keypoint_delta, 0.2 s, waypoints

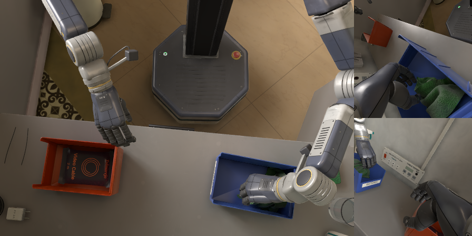R -129 875 136, 28 91 -32, 15 -37 -92, 50, tips 15 14 124, 21 79 125, 4 79 125, -12 80 122, -27 82 109. L 234 974 -36, 15 92 -35, 92 -26 -30, 28, tips 15 -25 125, 21 -69 125, 4 -69 125, -12 -69 122, -28 -71 109. Camera 1067, 0 98 19, 100 0 0

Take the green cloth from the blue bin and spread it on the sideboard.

R500500500499502504501498496t500500500i500500500m500500500r500500500l500500500 L500502500496501501505498499t500499499i500500500m500500500r500499500l500500500
